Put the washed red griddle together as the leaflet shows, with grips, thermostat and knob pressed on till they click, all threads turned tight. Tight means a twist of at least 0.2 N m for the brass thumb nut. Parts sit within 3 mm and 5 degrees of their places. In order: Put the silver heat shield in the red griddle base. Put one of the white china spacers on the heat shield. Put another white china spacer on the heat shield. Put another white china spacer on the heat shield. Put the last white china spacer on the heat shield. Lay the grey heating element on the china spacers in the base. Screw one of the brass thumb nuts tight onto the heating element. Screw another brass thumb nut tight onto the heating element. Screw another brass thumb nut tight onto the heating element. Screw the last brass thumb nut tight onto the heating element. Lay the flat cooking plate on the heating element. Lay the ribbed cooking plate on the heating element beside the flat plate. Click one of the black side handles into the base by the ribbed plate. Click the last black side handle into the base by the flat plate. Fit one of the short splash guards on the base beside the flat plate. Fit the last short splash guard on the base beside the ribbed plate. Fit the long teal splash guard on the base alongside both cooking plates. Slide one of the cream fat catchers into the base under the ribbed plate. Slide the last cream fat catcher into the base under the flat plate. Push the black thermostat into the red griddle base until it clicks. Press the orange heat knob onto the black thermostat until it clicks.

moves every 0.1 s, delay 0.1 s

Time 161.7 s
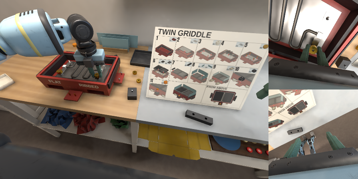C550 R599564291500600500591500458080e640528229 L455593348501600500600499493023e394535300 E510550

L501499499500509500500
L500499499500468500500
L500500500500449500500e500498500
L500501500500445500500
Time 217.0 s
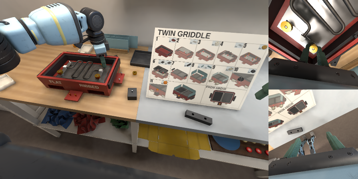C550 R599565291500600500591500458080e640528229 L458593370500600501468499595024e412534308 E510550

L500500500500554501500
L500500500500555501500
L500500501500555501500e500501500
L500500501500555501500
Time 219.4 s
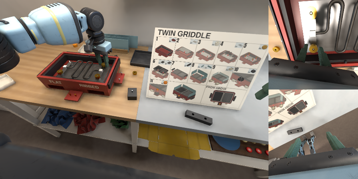C550 R599565291500600500591500458080e640528229 L458593370500600501405500532034e412533308 E510550

L500499500500446500500
L500500500500445499500e500497499
L500501500501445499500
L500499500501445499500
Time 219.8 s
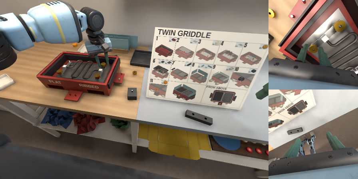C550 R599564291500600500591500458080e640528229 L458593370500600501413500451034e413531308 E510550

L500499500500445499500e501497500
L500500500500445499500
L500500500501445499500e502494501
L500500500501453500487
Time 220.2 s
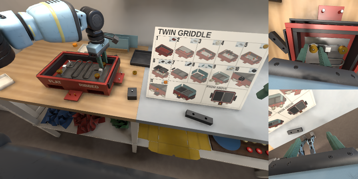C550 R599564291500600500591500458080e640528229 L458592370500600501477501403034e413530308 E510550

L500500500500492500500
L500501500499532500500
L499500500499551500500e498504500
L499500501500555501500
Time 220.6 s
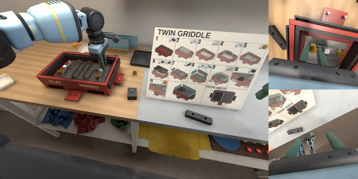C550 R599564291500600500591500458080e640528229 L458593370500600501472501404024e413530308 E510550

L500500501500556501495e500501500
L500500501500555501500
L500500501500556501500
L500500501499555501500e501501500
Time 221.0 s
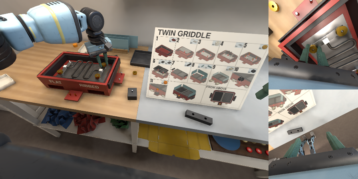C550 R599564291500600500591500458080e640528229 L458593370500600501415501448023e412531308 E510550

L500500501499555501500
L500500502500555501500
L501500502500555501500
L501500502500556501500e501501500
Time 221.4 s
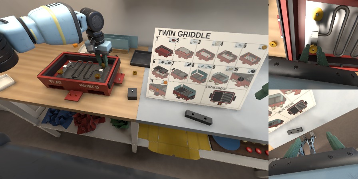C550 R599565292500600500591500458080e640529229 L458593370500600501407500537023e412533308 E510550

L501500501500556501500
L501500501500552501500
L501500501500532500500
hold
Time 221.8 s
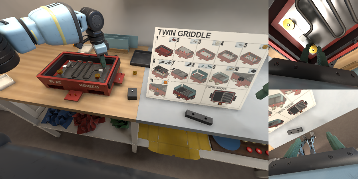C550 R599564291500600500591500458080e640528229 L458593370499600501459499591023e412534308 E510550

hold
L502500501501501500500
hold
hold
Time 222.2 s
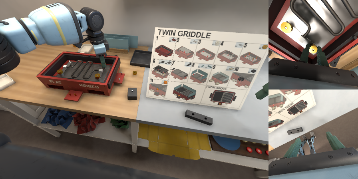C550 R599564291500600500591500458080e640528229 L458593370499600501464499593023e412534308 E510550

L502500501500523500500e501499500
L502500501500546500500
L502500501500554500500e500501500
L502500500500548500510
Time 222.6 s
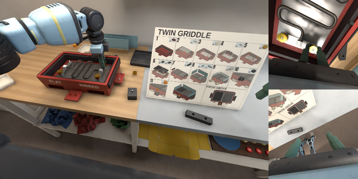C550 R599564291500600500591500458080e640528229 L458593370500600501506499600023e412534308 E510550

L502500500500510500500
L501500500500467500500e501498500
L500500500500448499500
L500499500500449499500e500496499
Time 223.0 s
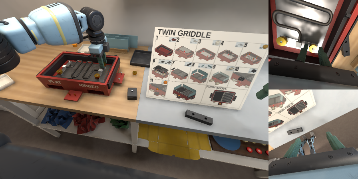C550 R599564291500600500591500458080e640528229 L458592370500600501501499600033e412533308 E510550

L499499500500468500500
hold
hold
hold
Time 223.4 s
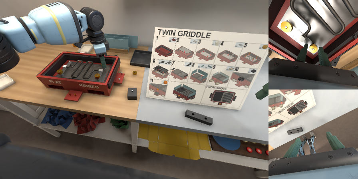C550 R599564291500600500591500458080e640528229 L458593370500600501463499593033e412533308 E510550

L500500500500523500467
L500500500500544500500
L500501500500539500500
L500501500500525500500e501499501
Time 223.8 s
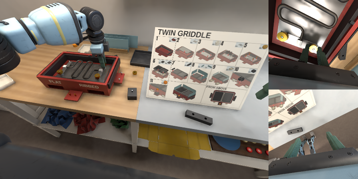C550 R599564291500600500591500458080e640528229 L458593370500600501503499600025e412534308 E510550

L500501500500519500500
L500501501500518500500
L500501501500518501500
L500500501500518501500
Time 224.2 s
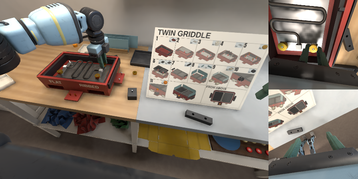C550 R599564291500600500591500458080e640528229 L458593370500600501533499594025e412534308 E510550

L500500501500518500500
L500500501500518500500
L500500501500518500500
L500500501500518500500e500499500
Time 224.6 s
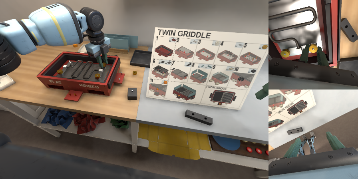C550 R599564291500600500591500458080e640528229 L458593370500600501558499582025e412535308 E510550

L500500501500518501500
L500500501500518501500
L500500501500518500500
L500500501500518500500
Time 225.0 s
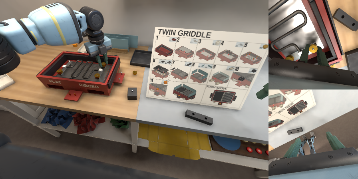C550 R599564291500600500591500458080e640528229 L458592370500600501578499563025e412535308 E510550

L500500501500518500500
L500500501500518501500e502497500
L500500501500518501500
L500500501500518500500
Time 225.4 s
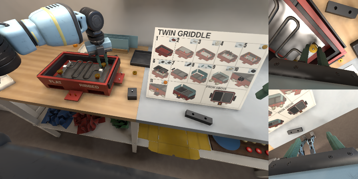C550 R599564292500600500591500458080e640529229 L458593370500600501592500539025e412536308 E510550

L500500501500518500500
L500500501500518501500
L501500501500518501500
L501500501500518501500
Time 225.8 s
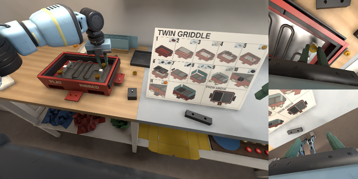C550 R599565292500600500591500458080e640529229 L458593370500600501599500512025e412536308 E510550

L501500501500518500500
L501500501500518500500
L501500501500519500500e501496500
L501500501500519500500
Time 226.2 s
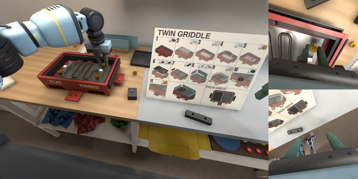C550 R599565292500600500591500458080e640529229 L458593370500600500599500488025e412537309 E510550

L501500501500518500500
L501500501500517500500
L501500501500511500500
hold
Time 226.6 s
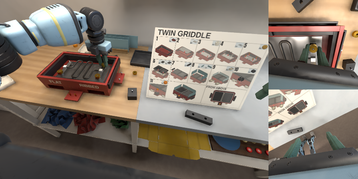C550 R599564291500600500591500458080e640528229 L458593370500600500592500461025e412536308 E510550

L500500500500498500500
hold
hold
hold
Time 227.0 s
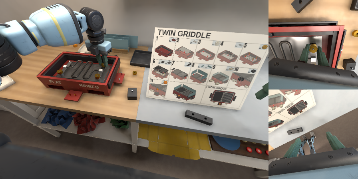C550 R599564291500600500591500458080e640528229 L458593370500600500592500461024e412536308 E510550

hold
L500500500500502500500
L500500500500506500500
L500500500500509500500
L500500500500497500500
hold
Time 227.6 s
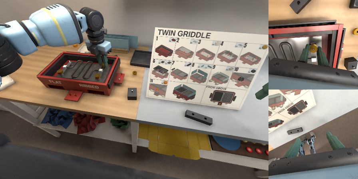C550 R599564291500600500591500458080e640528229 L458593370500600500590500457024e412536308 E510550

hold
hold
hold
R506505490 L500500500500500500513
R512511479 L500498500
